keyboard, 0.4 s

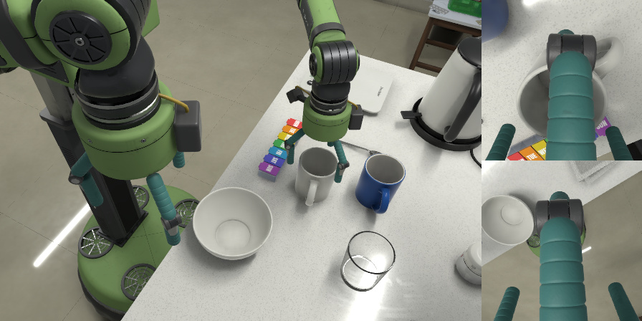R -95 371 247, 0 100 0, -46 0 -89, 102. L 166 621 508, 5 99 -9, -52 -5 -85, 102. Camera 714, 1 77 64, 100 -1 0

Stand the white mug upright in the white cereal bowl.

L> f4 s1
